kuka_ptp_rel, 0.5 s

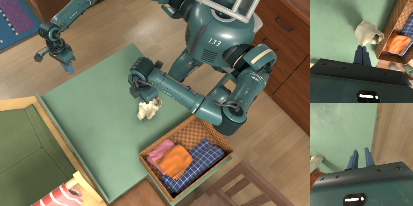R joints 99 40 -100 60 -68 85 4, 587 -281 100, 0 26 -97, 25 -93 -25, 20. L joints 113 22 -91 89 112 -98 -111, 447 55 215, -1 0 -100, 0 100 0, 2. Torso joints 247. Base. Camera 734 437 1212, -28 -31 -91, -79 61 4

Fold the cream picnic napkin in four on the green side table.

L: PTP_REL {A1 -3.09, A2 -5.50, A3 -1.99, A4 -1.09, A5 -2.30, A6 4.47, A7 3.19}
L: GRIP(0.0)
